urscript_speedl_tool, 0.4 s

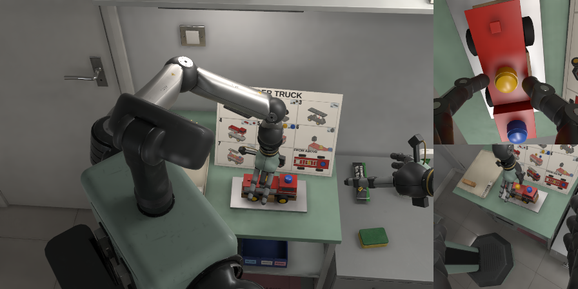R 338 932 679, -51 61 60, 85 24 47, 126, tips 0 -75 145, 23 74 147, 0 74 147, -23 74 147. L 124 1339 967, -1 100 1, 37 -1 93, 35, tips 0 27 145, 23 -99 132, 0 -25 147, -23 -99 132. Base. Camera 1443, -2 77 64, 100 3 0

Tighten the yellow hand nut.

speedl(in_tool([0.000, 0.000, 0.000, 0.00, 0.00, 0.00]), a=5) # right
rq_move(0) # right
set_thumb([0.000, 0.000, 0.000]) # right
set_index([0.000, 0.000, 0.000]) # right
set_middle([0.000, 0.000, 0.000]) # right
set_ring([0.000, 0.000, 0.000]) # right
speedl(in_tool([-0.002, 0.000, 0.004, 0.02, -0.02, -1.72]), a=5) # left
rq_move(184) # left
set_thumb([0.000, 0.000, 0.000]) # left
set_index([0.000, 0.000, 0.000]) # left
set_middle([0.000, 0.000, 0.000]) # left
set_ring([0.000, 0.000, 0.000]) # left
set_base([0.000, 0.000, 0.000])
